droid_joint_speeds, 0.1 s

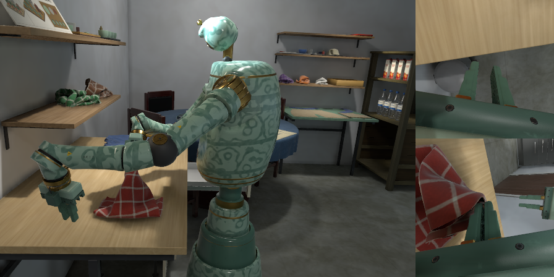R joints 39 6 -54 98 79 -79 82, 391 144 973, 0 77 -63, 0 63 77, 2. L joints 56 43 -43 54 110 -114 -72, 522 411 914, -9 -26 -96, -94 33 0, 20. Torso joints 391. Base. Camera 163 1264 1397, -4 -96 -26, -100 3 5

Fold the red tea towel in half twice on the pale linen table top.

[0.18, -0.31, -0.08, -0.23, -0.08, -0.02, 0.17, 1.00, 0.02, -0.02, 0.00, -0.04, -0.01, 0.00, -0.02, 0.82, 0.000, 0.000, 0.000, 0.00]
